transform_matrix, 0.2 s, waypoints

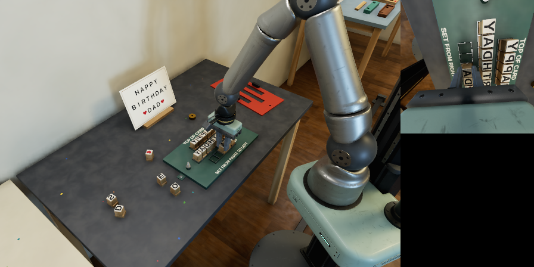R 250 -312 35, 1 0 -100, 50 -87 0, 21. Base. Camera 594 367 786, -26 -69 -68, -93 36 0
matrix: 0.869 0.495 0.006 0.250 0.495 -0.869 0.003 -0.312 0.007 0.000 -1.000 0.035; gripper: 0.021
base: 0.000 0.000 0.000

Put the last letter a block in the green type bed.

matrix: 0.869 0.494 0.006 0.250 0.494 -0.869 0.002 -0.312 0.007 0.001 -1.000 0.032; gripper: 0.000
